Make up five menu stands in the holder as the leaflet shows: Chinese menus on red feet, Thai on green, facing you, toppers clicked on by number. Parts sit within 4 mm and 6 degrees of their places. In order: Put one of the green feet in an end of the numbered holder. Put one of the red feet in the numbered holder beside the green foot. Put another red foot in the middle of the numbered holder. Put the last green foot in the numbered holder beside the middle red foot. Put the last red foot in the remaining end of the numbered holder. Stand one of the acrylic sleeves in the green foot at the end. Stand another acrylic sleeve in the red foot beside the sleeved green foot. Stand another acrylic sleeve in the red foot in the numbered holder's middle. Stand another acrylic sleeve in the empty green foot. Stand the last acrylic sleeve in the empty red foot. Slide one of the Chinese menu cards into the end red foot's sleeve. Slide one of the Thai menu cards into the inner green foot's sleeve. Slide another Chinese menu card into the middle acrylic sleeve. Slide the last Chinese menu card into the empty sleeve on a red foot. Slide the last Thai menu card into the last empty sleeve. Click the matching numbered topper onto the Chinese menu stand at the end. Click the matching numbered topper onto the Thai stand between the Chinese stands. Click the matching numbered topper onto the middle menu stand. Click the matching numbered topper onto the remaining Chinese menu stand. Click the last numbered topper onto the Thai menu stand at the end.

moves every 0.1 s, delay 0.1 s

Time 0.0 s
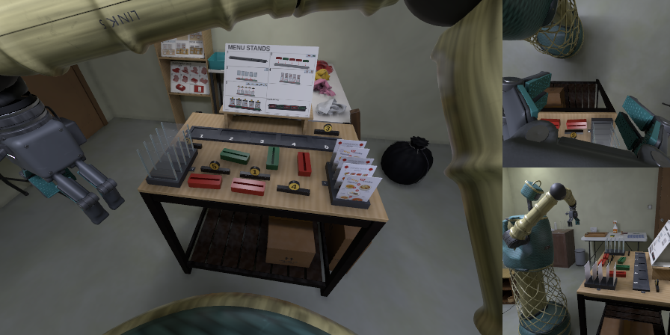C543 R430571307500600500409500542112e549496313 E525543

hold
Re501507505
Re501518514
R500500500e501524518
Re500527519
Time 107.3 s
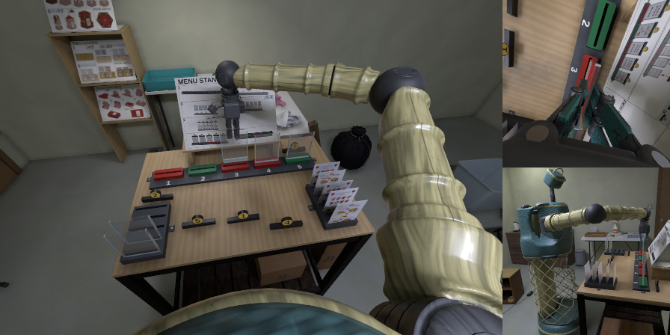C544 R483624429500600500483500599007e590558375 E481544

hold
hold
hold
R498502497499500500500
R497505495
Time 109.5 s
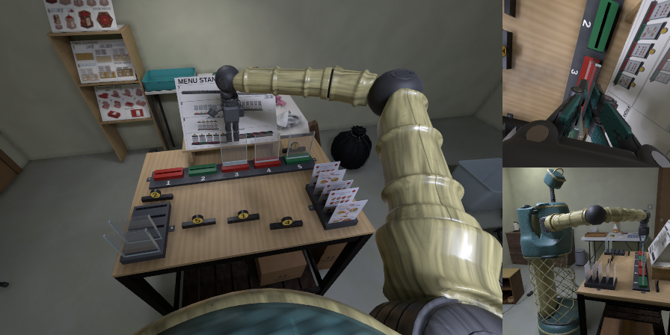C544 R482626428500600499483501599007e590559376 E481544

R502495502
hold
hold
R499499499501500500500
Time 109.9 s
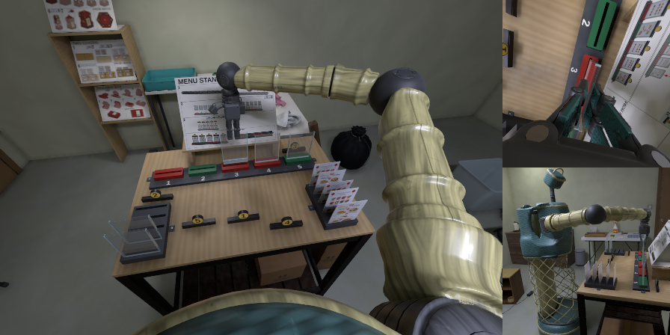C544 R483625429500600499483501599007e590558375 E481544

hold
hold
hold
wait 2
R498503498
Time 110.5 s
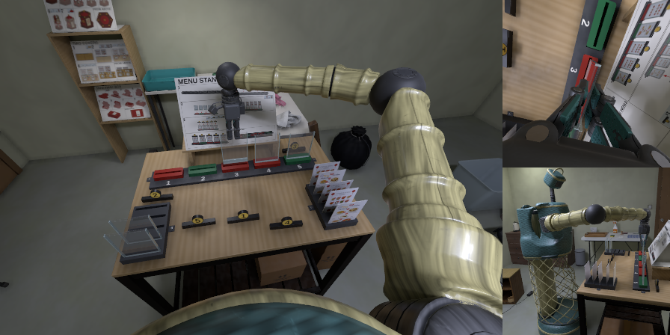C544 R483625429500600500483500599007e590558375 E481544

R497506497499500500500
R498507498
R500507499
R500510499
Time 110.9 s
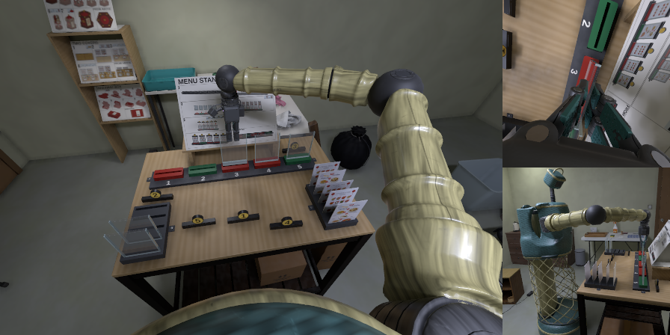C544 R482627428500600499483501599007e590559376 E481544

R500512499
R499511499
R499507500
R500503500
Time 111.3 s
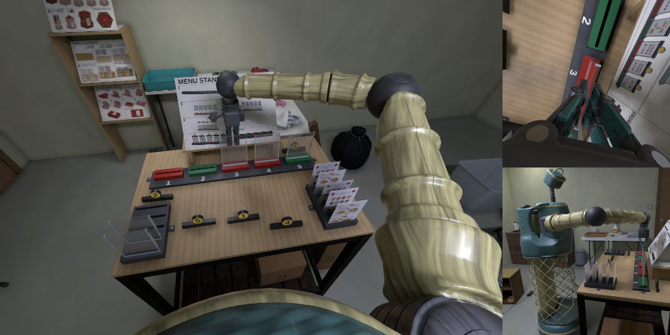C544 R482632428500600500483500599007e590561376 E481544

hold
hold
R500501499500500500509
hold
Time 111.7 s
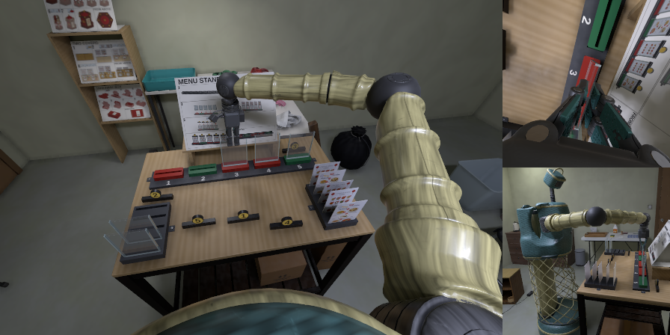C544 R482633428500600500483500599007e590561376 E481544

R500501500500500500510
R499501500500500500505
hold
hold
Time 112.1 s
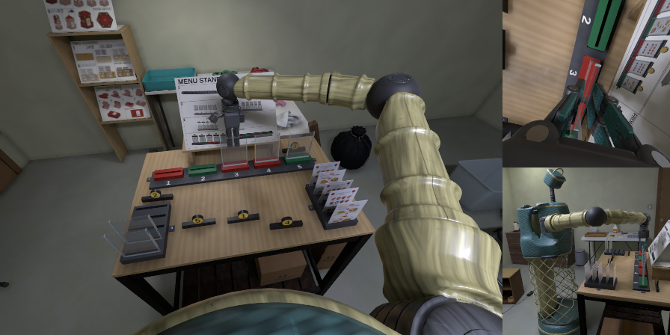C544 R482633428500600500483500599013e590562376 E481544

R500495499
R500489500
R499481499500500500505
R497474496
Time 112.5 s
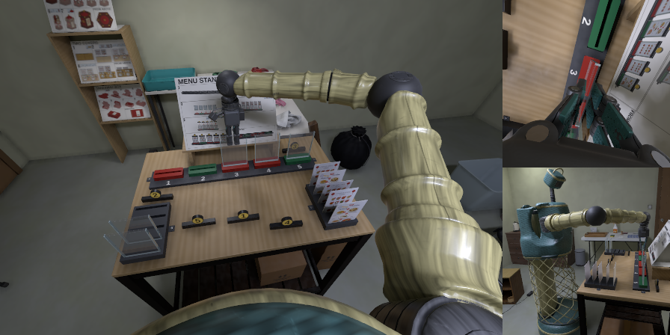C544 R482630428500600500483500599013e590561376 E481544

R491474489
R484480479e493492501
R475489468e488495503
R466497458e483495504
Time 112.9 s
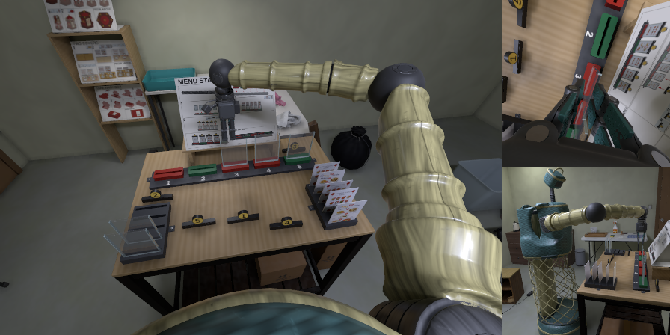C544 R477620421500600500483500599018e589556376 E481544

R462501452e478496505
R460503449500500500503e475495505
R461503449e473495505
R461502449e470496505
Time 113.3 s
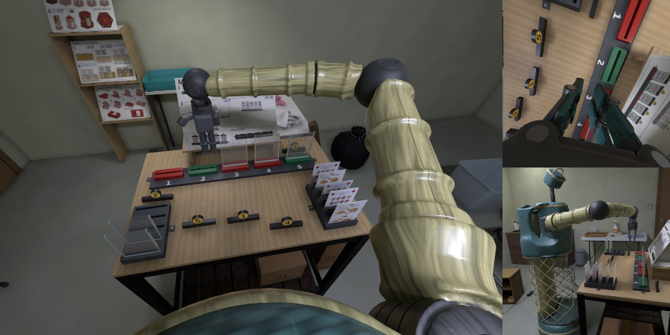C544 R460621400500600500483500599021e579554378 E481544

R460502450e465497505
R460502450e463496504
R460502449499500500503e460496503
R461502449e458497502
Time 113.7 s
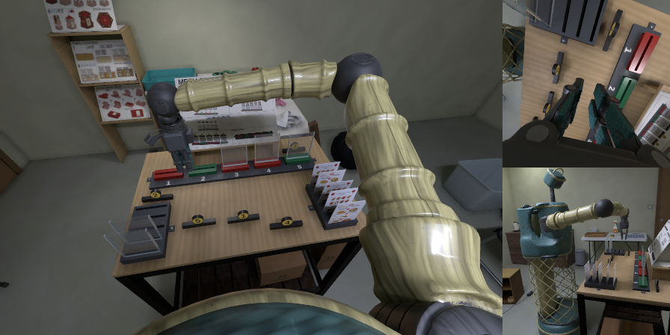C544 R445622381500600500483500599021e564551380 E481544

R461502450e456496500
R461502450e454496498
R463502452500499501500e456499497
R466502456e457499495
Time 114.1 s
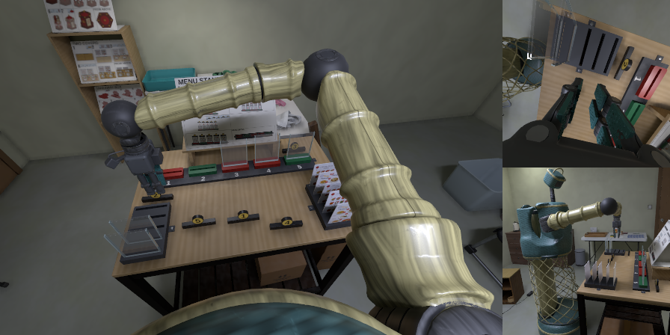C544 R428623358501600500483500599024e544550380 E481544

R470505460e459500494
R474508467e466504495
R481513476
R489520485
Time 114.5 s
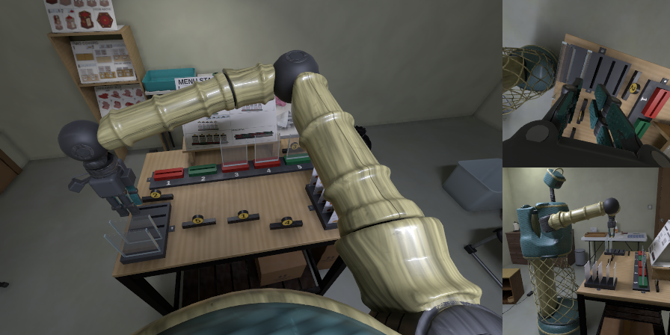C544 R413626340500600500483500599024e527549378 E481544

R495522493
R498520498
R500514499500500500500
R500508499
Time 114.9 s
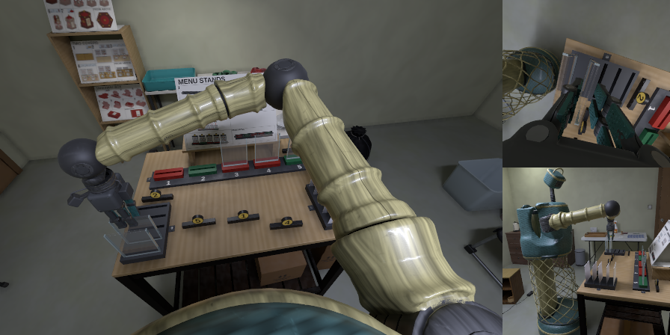C544 R411635337500600500483500599024e521554377 E481544

R500504500
hold
hold
hold
hold
